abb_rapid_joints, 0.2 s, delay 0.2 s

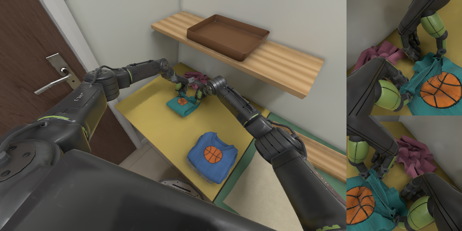R joints 58 2 -65 55 39 -57 45, 604 65 27, -13 20 -97, 98 17 -9, 42, tips 15 18 124, 21 75 125, 4 75 126, -13 75 122, -28 78 109. L joints 69 28 -86 49 110 -46 -33, 620 157 23, -14 -14 -98, -73 68 1, 5, tips 16 -32 124, 22 -53 126, 4 -52 126, -13 -47 121, -27 -49 109. Torso joints 384. Base. Head 20 56. Camera 91 25 600, 52 19 -83, 34 -94 0
T_ROB_R: MoveAbsJ [58.4,1.6,-65.3,55.4,39.0,-57.3,45.3], vmax, fine, tool0;
T_ROB_R: g_MoveTo 42.3;
T_ROB_R: Set_thumb [15.3,18.0,124.4];
T_ROB_R: Set_index [20.8,75.2,125.4];
T_ROB_R: Set_middle [3.9,75.4,125.6];
T_ROB_R: Set_ring [-12.9,75.4,122.0];
T_ROB_R: Set_little [-27.8,77.9,109.3];
T_ROB_L: MoveAbsJ [69.3,27.9,-86.1,48.9,110.0,-45.6,-33.2], vmax, fine, tool0;
T_ROB_L: g_MoveTo 5.0;
T_ROB_L: Set_thumb [15.8,-32.1,124.3];
T_ROB_L: Set_index [22.5,-52.5,126.2];
T_ROB_L: Set_middle [4.3,-51.6,125.6];
T_ROB_L: Set_ring [-12.5,-46.7,121.3];
T_ROB_L: Set_little [-27.1,-48.9,109.4];
Set_torso [383.6];
Set_base [0.0,0.0,0.0];
Set_head [19.8,55.9];

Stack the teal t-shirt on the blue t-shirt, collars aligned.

T_ROB_R: MoveAbsJ [59.6,-0.3,-65.5,52.2,38.8,-58.7,45.7], vmax, fine, tool0;
T_ROB_R: g_MoveTo 42.4;
T_ROB_R: Set_thumb [15.2,18.1,124.4];
T_ROB_R: Set_index [20.8,75.3,125.4];
T_ROB_R: Set_middle [4.1,75.3,125.3];
T_ROB_R: Set_ring [-13.0,75.4,121.9];
T_ROB_R: Set_little [-27.7,77.9,109.3];
T_ROB_L: MoveAbsJ [68.7,28.1,-84.9,48.6,111.1,-45.8,-35.1], vmax, fine, tool0;
T_ROB_L: g_MoveTo 0.0;
T_ROB_L: Set_thumb [17.2,-51.2,118.0];
T_ROB_L: Set_index [20.3,-40.2,121.4];
T_ROB_L: Set_middle [4.7,-46.5,123.0];
T_ROB_L: Set_ring [-12.5,-46.6,121.3];
T_ROB_L: Set_little [-27.1,-49.8,109.4];
Set_base [0.2,-0.1,0.0];
